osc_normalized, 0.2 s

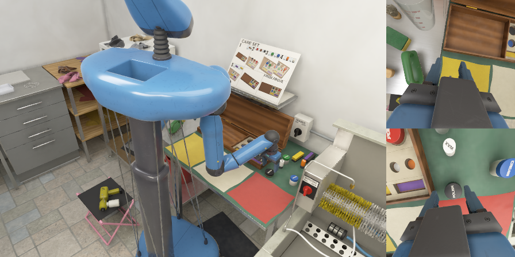R 367 -429 919, 19 -5 -98, -27 -96 0, 64. L 442 129 1027, 54 -16 -83, -28 -96 0, 44. Base. Camera -844 -687 1949, 70 44 -56, 53 -85 0

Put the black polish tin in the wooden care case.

[-0.021, -0.019, -0.133, 0.000, 0.000, 0.000, -0.37, 0.000, 0.000, 0.000, 0.000, 0.000, 0.000, 0.05, 0.000, 0.000, 0.000]
